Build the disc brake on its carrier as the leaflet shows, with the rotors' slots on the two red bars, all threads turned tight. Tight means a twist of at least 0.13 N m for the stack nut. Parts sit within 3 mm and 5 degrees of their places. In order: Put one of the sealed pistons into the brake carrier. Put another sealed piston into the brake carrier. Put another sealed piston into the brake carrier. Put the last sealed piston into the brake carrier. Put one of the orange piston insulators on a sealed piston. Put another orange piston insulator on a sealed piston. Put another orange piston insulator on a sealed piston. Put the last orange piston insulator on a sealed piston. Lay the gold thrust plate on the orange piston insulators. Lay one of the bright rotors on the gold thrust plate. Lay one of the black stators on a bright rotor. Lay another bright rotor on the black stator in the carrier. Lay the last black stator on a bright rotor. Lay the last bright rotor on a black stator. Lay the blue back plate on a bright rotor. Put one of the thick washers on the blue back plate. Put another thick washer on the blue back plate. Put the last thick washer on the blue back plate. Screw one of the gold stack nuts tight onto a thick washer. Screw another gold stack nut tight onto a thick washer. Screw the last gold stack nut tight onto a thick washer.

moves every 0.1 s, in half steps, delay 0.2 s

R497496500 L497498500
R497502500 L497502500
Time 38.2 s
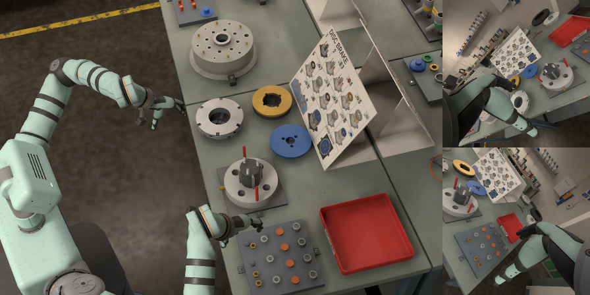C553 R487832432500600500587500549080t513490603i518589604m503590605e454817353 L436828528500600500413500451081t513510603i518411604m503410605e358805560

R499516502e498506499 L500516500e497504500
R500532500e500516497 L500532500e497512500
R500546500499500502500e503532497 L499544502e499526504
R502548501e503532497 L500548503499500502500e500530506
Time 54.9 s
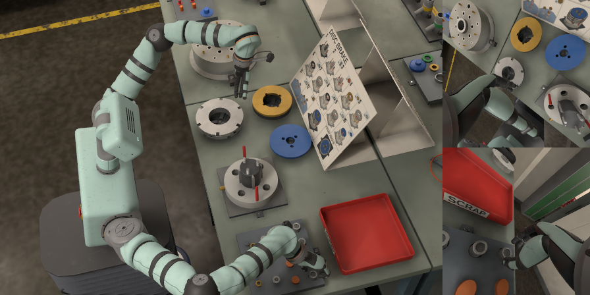C553 R538900436500600500596500471030t513518605i518560605m504561605e461835395 L490847566490569428519431431081t513510603i518411604m503410605e426810598

R499516502
R497508500501502498500
R497502500
hold
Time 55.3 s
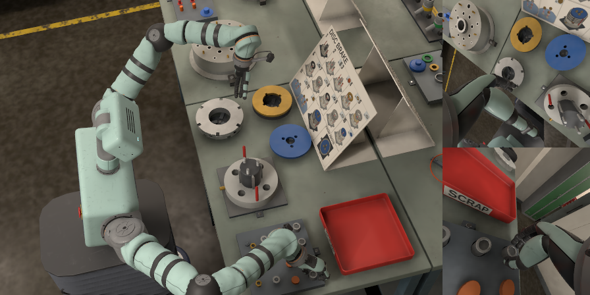C553 R538905436500600500596500471029t513519605i518560605m504560605e462836396 L490847566490569428519431431081t513510603i518411604m503410605e426810598

hold
R497496500
hold
Rt500505500i500495500m500496500
R497496500500502500500
R497496500500506500500t500505500i500495500m500496500
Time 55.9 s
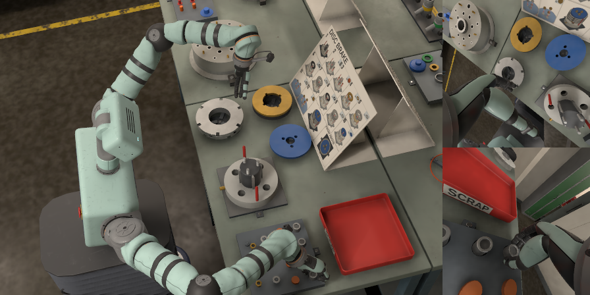C553 R538905436500600500595500470028t513519605i518560605m504560605e462837395 L490847566490569428519431431081t513510603i518411604m503410605e426810598

R497496500500506500500t500504500i500496500m500496500
R497496500500504500500t500503499i500498499m499500500
R497496500498506499500t500505498i500497499m500500499
R496494502t500507498i500497499
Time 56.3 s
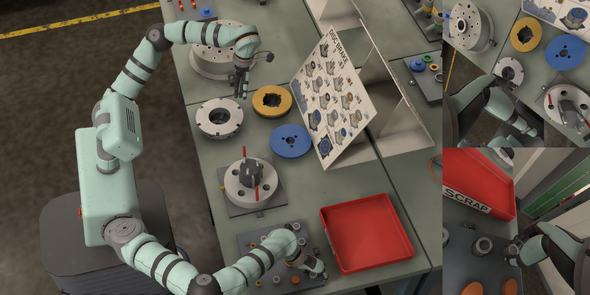C553 R538905436500600501594500467020t513523605i518555606m504555605e462837396 L490847566490569428519431431081t513510603i518411604m503410605e426810598

R496490502500502500500i500496499
R497480500t501506499i500495499m500498500
R497470500
R497462503t502506499i499494499
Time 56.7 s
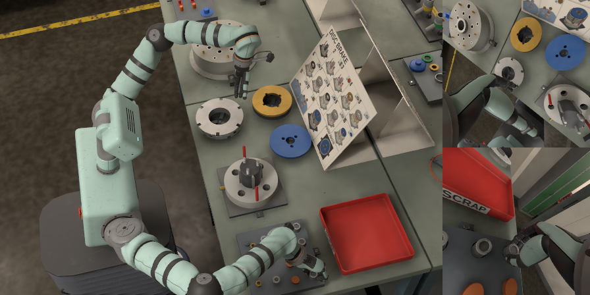C553 R538904436500600500593500464019t512525604i518556605m503556604e463836396 L490847566490569428519431431081t513510603i518411604m503410605e426810598

R495454506t502507498m500498499e498482506
R486450517t501508498i499494498m500497499e499478510
R474452533500502500500i500493498e498474511
R460456552500504500500e504474520
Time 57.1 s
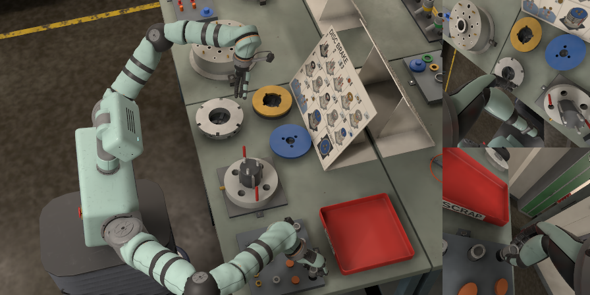C553 R538896437500600500593500464018t513525604i518555605m503555605e461833396 L490847565490569428519431431081t513510603i518411604m503410605e426810598

R447460570499506502500t501509498e510474528
R438462584499508502500t501510497i499492498
R431464594500508500500
R429464597500506500500
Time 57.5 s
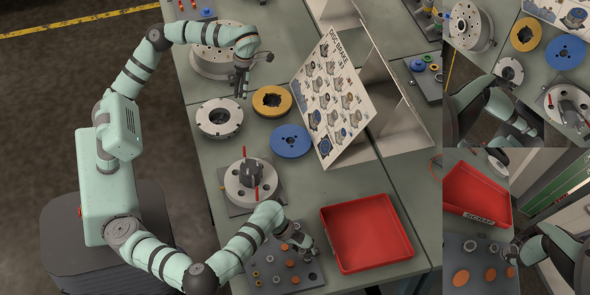C553 R528887450500600500592500461018t513525604i518555605m503555604e461827399 L490847565490569428519431430081t513510603i518411604m503410605e426810598

R429464597500506503500
R429464597500508503500
R427464599500508500500
R426468597500508500500
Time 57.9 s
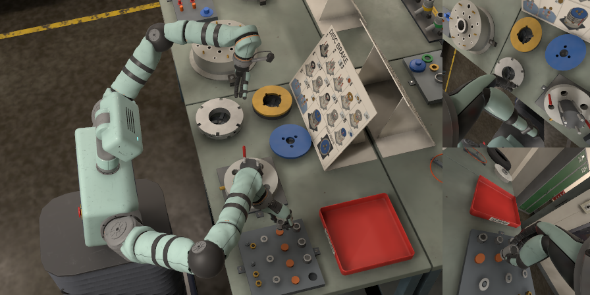C553 R514880470500600500590500456017t513525604i518555605m503555605e465820410 L490847566490569428519431431081t513510603i518411604m503410605e426810598

R426472597502508501500
R430482593502508501500
R435498587500506503500
R444518576502504501500
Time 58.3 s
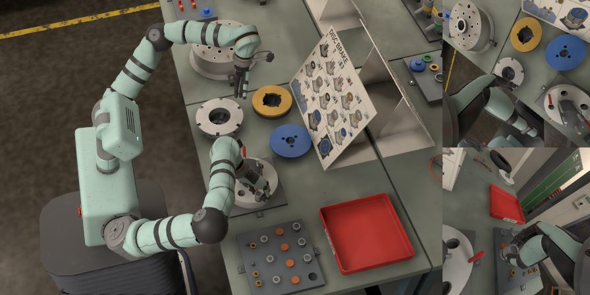C553 R498874492501600500587499450017t513525604i518555605m503555605e468812429 L490847566490569428519431431081t513510603i518411604m503410605e426809598

R457544555500504500500
R473560535
R486562517502502501500
R493554505
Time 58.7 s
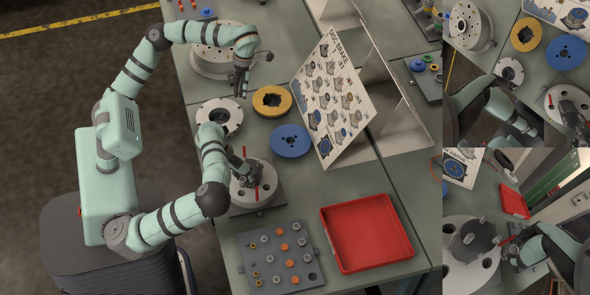C553 R488881507501600499585499447017t513525604i518555605m503555605e470812448 L490847566490569428519431431081t513510603i518411604m503410605e426810598

R496538499
R497518497
R497504497
hold
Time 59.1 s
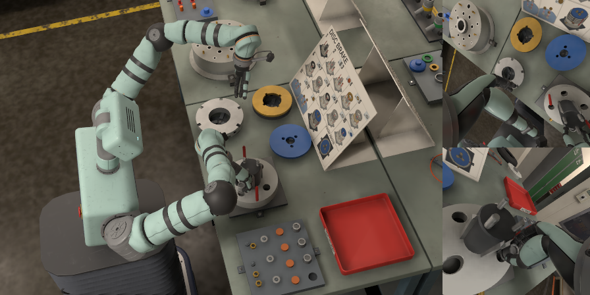C553 R487892508500600500584500446017t513525604i518555605m503555605e473819453 L490847566490569428519431431081t513510603i518411604m503410605e426810598

hold
L498498499
hold
hold
hold
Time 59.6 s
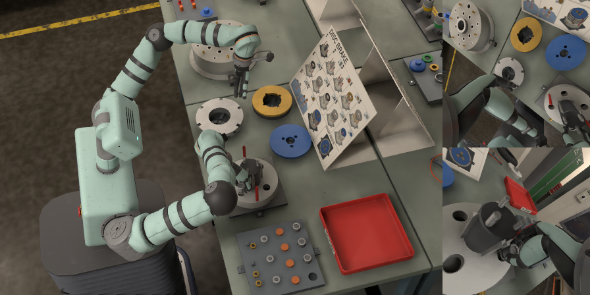C553 R486892508500600500584500446017t513525604i518555605m503555605e474820453 L490847566490569428519431431081t513510603i518411604m503410605e426810598

hold
hold
R501498496
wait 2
R497496497
hold
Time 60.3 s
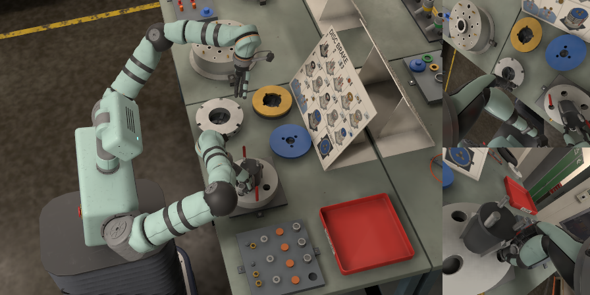C553 R487892508500600500584500446017t513525604i518555605m503555605e474820453 L490847566490569428519431431081t513510603i518411604m503410605e426810598

hold
R496500499501500496500
R494504500501500493500
R494510500500500494500
R496514499501500496500
R497518497
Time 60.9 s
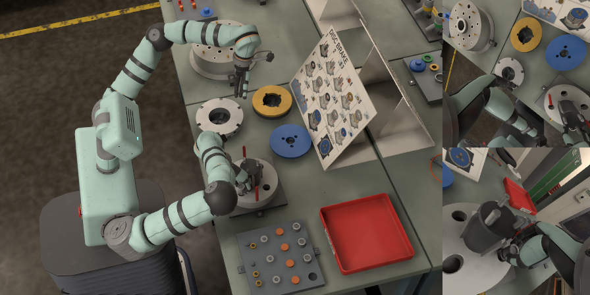C553 R486893508503600500584498446017t513525604i518555605m503555605e474820453 L490847566490569428519431431081t513510603i518411604m503410605e426810598

R498522499
R498518499
R498512499
hold
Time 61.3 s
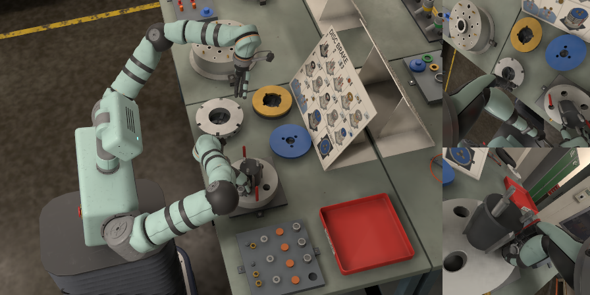C553 R486897508505600501584496446017t513525604i518555605m503555605e475822455 L490847566490569428519431431081t513510603i518411604m503410605e426810598

hold
Rt501507499
Rt501506499i500494498
hold
